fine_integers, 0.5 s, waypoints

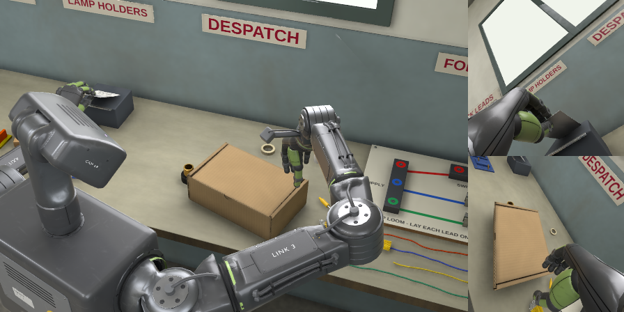R 560 -133 165, -10 -10 -99, 67 73 -14, 44, tips 15 17 125, 21 76 125, 4 76 125, -12 77 122, -27 79 109. L 557 538 127, 87 25 -42, -41 -11 -91, 0, tips 16 -43 123, 21 -54 125, 4 -54 125, -12 -50 121, -28 -52 109. Base. Camera -381 -629 1114, 62 44 -64, 57 -82 0
56017,-13260,16491,-11109,-28720,1948,4371,1506,1745,12451,2074,7609,12538,387,7623,12494,-1247,7699,12153,-2745,7941,10943,55699,53767,12667,-16743,12700,-8052,0,1566,-4280,12328,2139,-5389,12498,407,-5383,12486,-1219,-4988,12054,-2767,-5161,10935,0,0,0

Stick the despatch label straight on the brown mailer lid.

56192,-13588,16557,-10744,-28741,2186,4377,1521,1713,12443,2077,7667,12535,382,7640,12489,-1249,7682,12150,-2743,7937,10945,55322,47867,15559,-14632,11463,-9441,56,1634,-5167,11965,2054,-4753,12262,426,-5068,12335,-1217,-5007,12056,-2776,-5199,10935,5,18,0
